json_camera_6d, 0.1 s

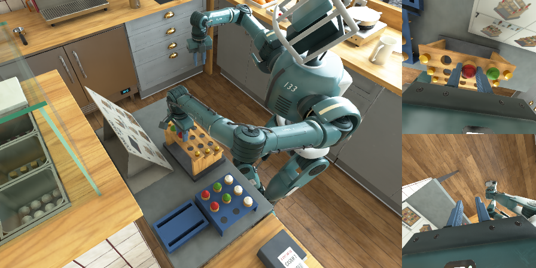R -7 -350 1262, 0 64 77, 95 -24 19, 29. L -75 5 1031, 1 64 77, -61 -60 51, 32. Base. Camera 966, -1 -64 -77
{"right": {"position": [-0.007, -0.350, 1.262], "rotation": [-0.305, -0.730, 0.612, 0.952, -0.236, 0.193], "gripper": 0.029}, "left": {"position": [-0.075, 0.005, 1.031], "rotation": [-0.790, 0.477, -0.386, -0.613, -0.604, 0.509], "gripper": 0.032}, "base": [0.000, 0.000, 0.000]}

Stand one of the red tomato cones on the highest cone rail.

{"right": {"position": [-0.007, -0.351, 1.261], "rotation": [-0.305, -0.730, 0.612, 0.952, -0.236, 0.193], "gripper": 0.029}, "left": {"position": [-0.076, 0.012, 1.040], "rotation": [-0.790, 0.476, -0.386, -0.613, -0.606, 0.507], "gripper": 0.031}, "base": [0.000, 0.000, 0.000]}
